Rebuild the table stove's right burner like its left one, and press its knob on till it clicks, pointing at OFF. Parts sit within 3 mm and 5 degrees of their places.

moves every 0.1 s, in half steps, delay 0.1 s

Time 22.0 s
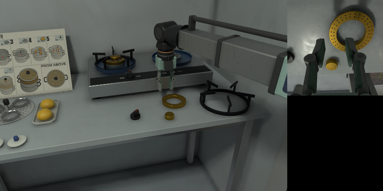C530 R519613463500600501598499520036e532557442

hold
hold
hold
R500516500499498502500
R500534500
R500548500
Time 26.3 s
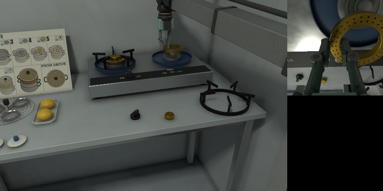C530 R523590525499600499598501521019e533536503

R503518563
R503508538
hold
hold
hold
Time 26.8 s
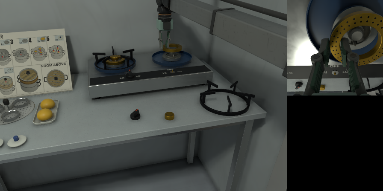C530 R524594538499600499598501521019e534539515

R500498500
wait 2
R500510500499498497500
R500524500
R500534500
R500534500501500498500
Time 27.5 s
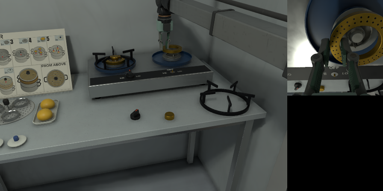C530 R524596538500600499598500521019e533541516

R501530498
R501524498
R500518500
R500514500500500500510
R500508500500500500504
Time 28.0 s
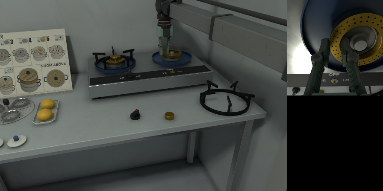C530 R524602538500600499598500521019e533546515

hold
hold
hold
hold
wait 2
R500482500
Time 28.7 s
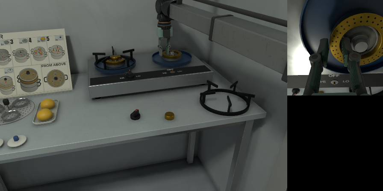C530 R524603538500600499598500521023e533547515

R501460498500500500533
R500434487
R500418470
R499426436
R498444404
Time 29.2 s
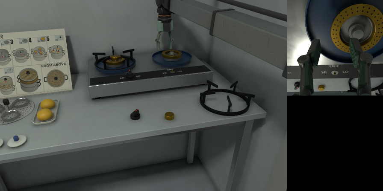C530 R524595536500600499598500521050e533540514

R498474377
R499502364
R499520360
R497530359
R497532359
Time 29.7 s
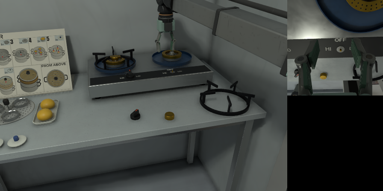C530 R523590512500600499598500521056e533536492

R497534359500500500500
R497536359
R499538360
R499540360
R499542360
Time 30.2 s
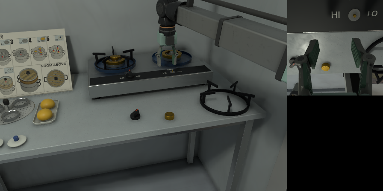C530 R522597484500600500598500521056e534542465

R499544360
R498548361
R497550363500502500500
R499552364
R499552368
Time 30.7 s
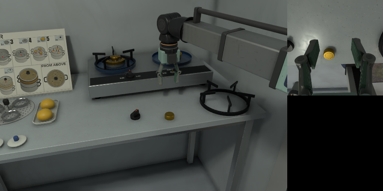C530 R522605460500600500598500521056e535550439

R499552376500500500500
R499544398
R500532421
R498520452
hold
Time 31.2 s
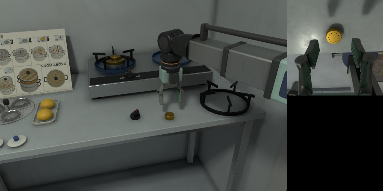C530 R521615436500600500598499520056e536558417

hold
hold
hold
R500516500
R500534500
R500548500
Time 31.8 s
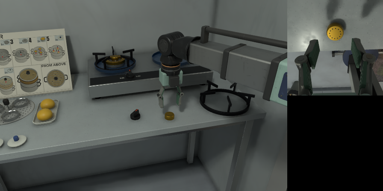C530 R521616434500600500598500521056e536559414

R500552500
R500548500
R500540500
R500532500
R500524500
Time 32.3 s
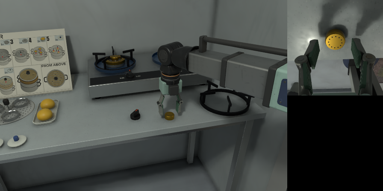C530 R521625434500600500598500521056e536567414

hold
hold
hold
R500502500500500500460
R500500500500500500460
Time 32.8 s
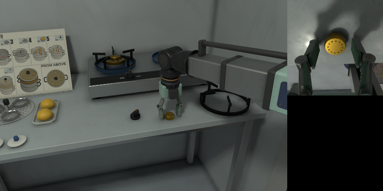C530 R521628434500600500598500521056e536569414

R500500500500500500460
R500500500500500500460
R500500500500500500462
hold
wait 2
R500482500
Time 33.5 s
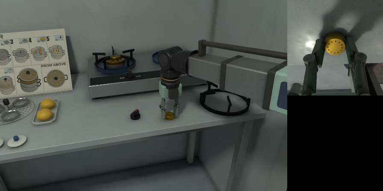C530 R521628434500600500598500521037e536569414

R501460503
R503430515
R507410535
R508406567
R511412596
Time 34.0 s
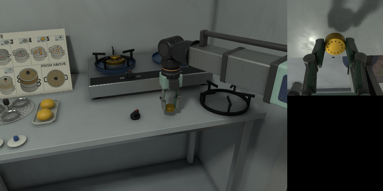C530 R521618437500600500598500520037e536562416

R513428617
R516442630
R515450636
R516454639
R516454639
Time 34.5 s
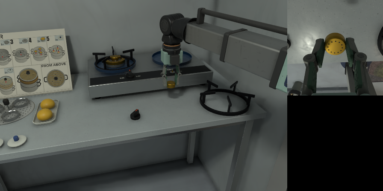C530 R524606457500600500598500521037e537550437

R517454640
R517456640
R516458642
R516456642
R516458642
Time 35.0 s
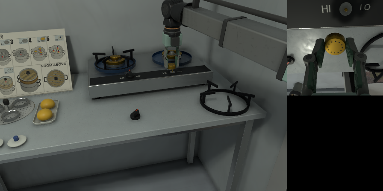C530 R527597485500600500598500521037e539542463

R516462642
R518470643
R517482644
R517492644
R516502642
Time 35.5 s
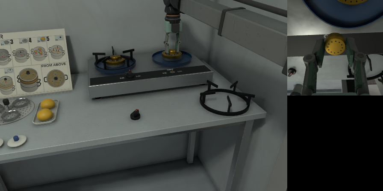C530 R531590512500600500598500521037e540536490

R516512634
R513516613
R510516584
R507510551
hold
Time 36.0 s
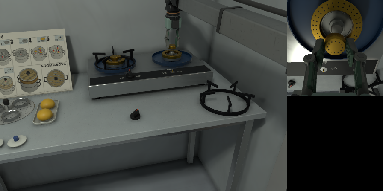C530 R534593538500600500598500521037e542538514

hold
hold
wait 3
R499516502
R499530502
R499540502
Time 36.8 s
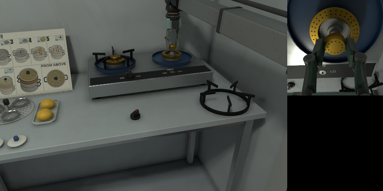C530 R534593540500600500598500521037e543538517

R499538502
R500530500
R500524500498500499512
hold
hold
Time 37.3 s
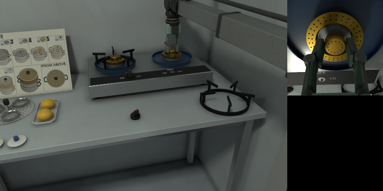C530 R534600540500600500598500521038e543545517

hold
hold
hold
R500480500
R501458498500500500535
R509432487502502501500
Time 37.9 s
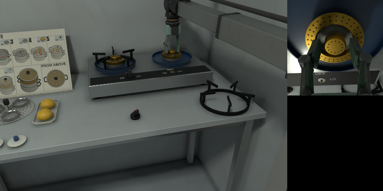C530 R534600540501600499598499521049e542545517

R521418473502506501500
R543426443500512500500
R564444416500516500500
R578476394500520500500
R587500385500522500500
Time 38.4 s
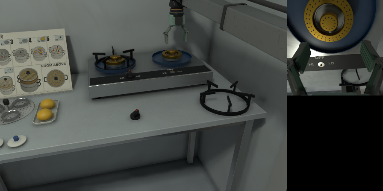C530 R539587533501600500599499516084e547533510

R589516382500524500500
R590524380500526500500
R590528380500528500500
R590528380500528500500
R590530380498528499500
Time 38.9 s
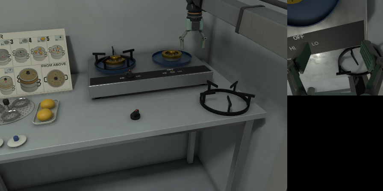C530 R556589510500600500600500499084e563535487

R590532380498528499500
R587534381498528499500
R589536382500528500500
R588540383500528500500
R588544383500528500500
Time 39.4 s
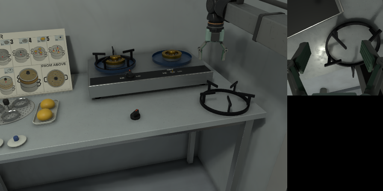C530 R573595487500600500598500480084e580541463

R588546383500526500500
R588548383500524500500
R584548386500522500500
R579548392500520500500
R565542410498514499500
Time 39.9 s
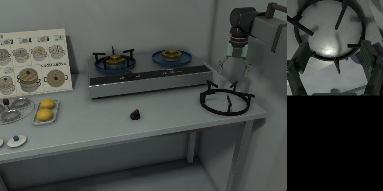C530 R590605464500600500593500464084e595549439

R551532432499510497500
R531520458
hold
R506502492500502500500
hold
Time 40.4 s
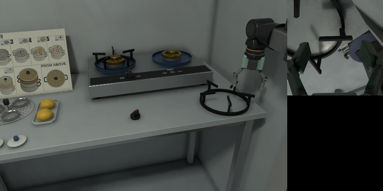C530 R599611451500600500590500457084e603554426

hold
R500500500
R500504500
R500518500
R500532500
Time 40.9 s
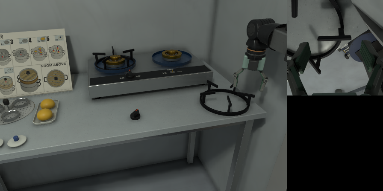C530 R600611451500600500590500457084e603554426

R500542500
R499542502
R498536499
R498528499
R500518500
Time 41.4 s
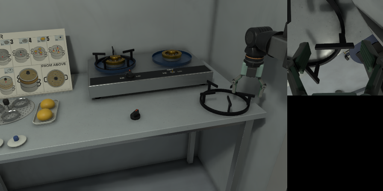C530 R600618451500600500590500457084e603560426

hold
hold
R500500500500500500460
R500500500500500500460
R500500500500500500460
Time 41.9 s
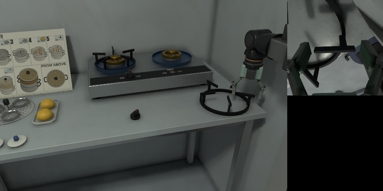C530 R600620451500600500590500457083e603562426

R500500500500500500460
R500500500500500500490
R500500500500500500490
R500500500500500500490
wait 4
R500484500
R500462500
R500428500
R498400504
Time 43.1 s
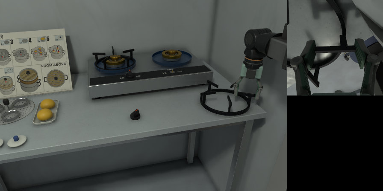C530 R600618451501600499590499457066e603561426

R493376510503502504500
R485360519503504504500
R473358538503506504500
R459366557501508503500
R445388580501510503500
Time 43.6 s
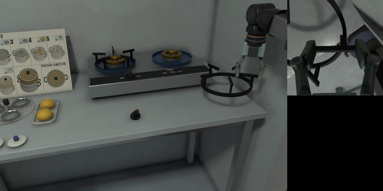C530 R598599453501600500590499456065e601542429

R434408596501512503500
R425432610503512504500
R420450619503514504500
R417466621503514504500
R416474623503514504500
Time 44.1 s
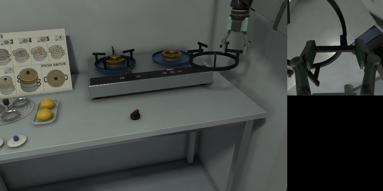C530 R586579472502600499586498448065e590527448

R413482624503514506500
R412490626503512506500
R414500626504512505500
R415508625503512504500
R416516623503512504500
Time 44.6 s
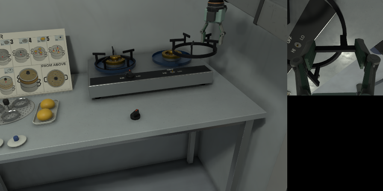C530 R569576496501600499580499441065e575524473

R417522619503512504500
R424526611504510505500
R430528599504508505500
R447524576
R462516555503504504500
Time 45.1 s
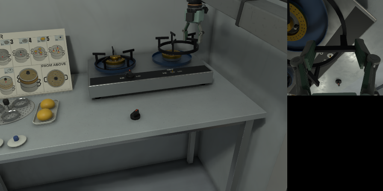C530 R554582519501600500576499434065e561528496

R477508531
hold
hold
R499494502504500505500
hold
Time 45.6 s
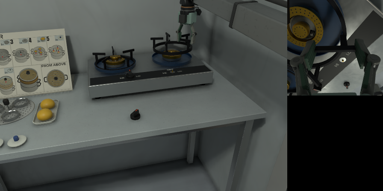C530 R549585527500600500574499433065e556531503

R500494500504500505500
hold
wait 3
R501494498503500504500
hold
hold
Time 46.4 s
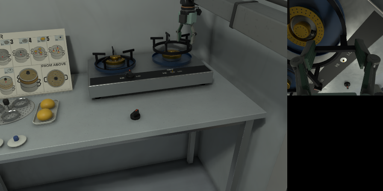C530 R549584527499600501574501433065e557531503

hold
R500514500504500505500
R500536500506500505500
R502554501
R502558501504500505500
R500548500
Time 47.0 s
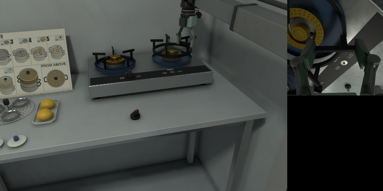C530 R549589527498600502574502433065e558535502

R500538500
R500528500
R500522500500500500514
hold
hold
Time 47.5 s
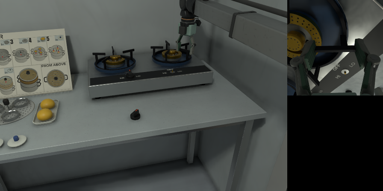C530 R549598527498600502574503433065e558543502

hold
R501504498
hold
hold
hold
